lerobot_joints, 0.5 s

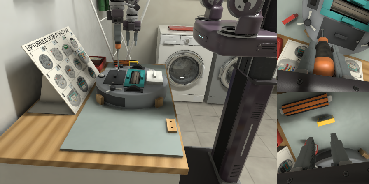R joints 4 25 38 84 0 33 -93, 460 -214 170, 0 0 -100, -100 1 0, 32. L joints -22 37 21 69 0 53 31, 510 4 243, 0 0 -100, -14 99 0, 30. Torso joints 797. Base. Camera 386 914 436, 2 -89 -46, -100 -4 3
{"right_j1.pos": 3.6, "right_j2.pos": 25.1, "right_j3.pos": 38.2, "right_j4.pos": 84.2, "right_j5.pos": 0.4, "right_j6.pos": 32.6, "right_j7.pos": -93.4, "right_grip.pos": 34, "left_j1.pos": -22.4, "left_j2.pos": 36.8, "left_j3.pos": 20.8, "left_j4.pos": 69.5, "left_j5.pos": -0.2, "left_j6.pos": 53.1, "left_j7.pos": 30.8, "left_grip.pos": 32, "t1.pos": 796.8, "forward.pos": 0.0, "left.pos": 0.0, "turn_left.pos": 0.0}

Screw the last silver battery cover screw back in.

{"right_j1.pos": 3.6, "right_j2.pos": 25.2, "right_j3.pos": 38.2, "right_j4.pos": 84.2, "right_j5.pos": 0.4, "right_j6.pos": 32.6, "right_j7.pos": -93.4, "right_grip.pos": 34, "left_j1.pos": -22.4, "left_j2.pos": 37.2, "left_j3.pos": 20.6, "left_j4.pos": 68.9, "left_j5.pos": -0.1, "left_j6.pos": 53.3, "left_j7.pos": 97.9, "left_grip.pos": 22, "t1.pos": 796.9, "forward.pos": 0.0, "left.pos": 0.0, "turn_left.pos": 0.0}
